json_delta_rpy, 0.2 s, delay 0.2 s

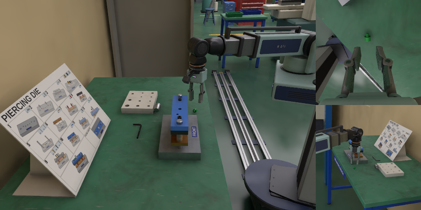R 452 389 66, 0 0 -100, 99 -14 0, 32. Base. Camera 175 1352 556, 39 -80 -46, -91 -42 -4

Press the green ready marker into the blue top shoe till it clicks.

{"arm": {"position": {"x": -0.3, "y": 0.3, "z": -3.7}}}
